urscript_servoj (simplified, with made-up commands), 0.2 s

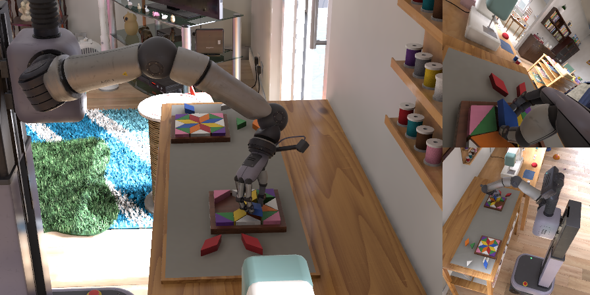R joints 113 14 10 61 128 83 -27, 537 -332 55, 6 -17 -98, -70 -71 8, 25, tips 13 20 105, 20 58 105, 5 57 105, -8 35 50. Torso joints 715. Base. Camera 407 -1634 839, 4 90 -44, 100 -5 -1
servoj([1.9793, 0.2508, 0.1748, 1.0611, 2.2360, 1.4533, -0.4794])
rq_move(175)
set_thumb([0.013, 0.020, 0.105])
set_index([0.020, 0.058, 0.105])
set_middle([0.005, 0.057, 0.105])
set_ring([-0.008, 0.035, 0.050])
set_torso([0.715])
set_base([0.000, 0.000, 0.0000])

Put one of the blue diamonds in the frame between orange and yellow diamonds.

servoj([1.9804, 0.2526, 0.1859, 1.0738, 2.2448, 1.4541, -0.4789])
rq_move(222)
set_thumb([0.013, 0.026, 0.103])
set_index([0.019, 0.055, 0.105])
set_middle([0.005, 0.054, 0.104])
